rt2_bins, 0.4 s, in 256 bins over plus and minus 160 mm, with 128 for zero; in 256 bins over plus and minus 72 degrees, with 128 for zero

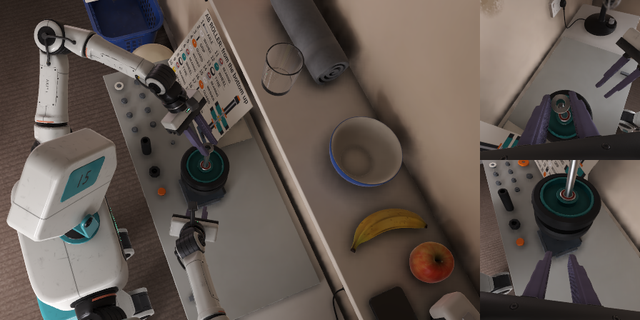R 387 -3 216, 31 53 -79, 87 -50 1, 29. L 460 125 369, 35 -50 -79, -82 -57 0, 33. Base. Camera 186 -373 1586, 26 32 -91, 92 -38 13

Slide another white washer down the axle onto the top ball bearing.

0 128 128 128 128 128 128 197 128 128 116 128 128 128 254 128 128 128
